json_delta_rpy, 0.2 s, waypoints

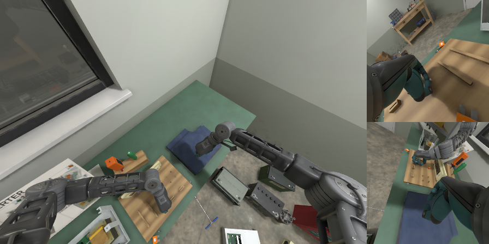R 446 -56 143, 3 -7 -100, -55 83 -8, 4, tips 18 33 107, 18 61 108, 7 43 74, -10 40 66. L 172 111 11, 0 -1 -100, 76 65 -1, 0, tips 17 -38 106, 19 -52 108, 7 -44 66, -10 -41 58. Base. Head 11 59. Camera 227 13 827, 51 10 -86, 20 -98 0

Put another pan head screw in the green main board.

{"right": {"position": {"x": 0.0, "y": 0.1, "z": 0.1}, "thumb": {"thumb_x": -0.1, "thumb_y": -0.1, "thumb_z": 0.0}, "index": {"index_x": 0.0, "index_y": 0.5, "index_z": -0.8}, "middle": {"middle_x": 0.0, "middle_y": 0.1, "middle_z": 0.2}, "ring": {"ring_x": 0.0, "ring_y": -0.1, "ring_z": -0.4}}, "left": {"position": {"x": 0.0, "y": 0.0, "z": 12.2}, "rotation": {"roll": -0.1, "pitch": 0.0, "yaw": 0.1}, "thumb": {"thumb_x": 0.3, "thumb_y": -3.7, "thumb_z": -1.9}, "index": {"index_x": 0.7, "index_y": 3.4, "index_z": -1.8}, "middle": {"middle_x": 0.0, "middle_y": -1.0, "middle_z": -1.8}, "ring": {"ring_x": 0.0, "ring_y": -0.5, "ring_z": -0.5}}, "base": {"forward": 0.0, "left": 0.1, "turn_left": 0.0}, "head": {"pan": 0.1, "tilt": 0.0}}
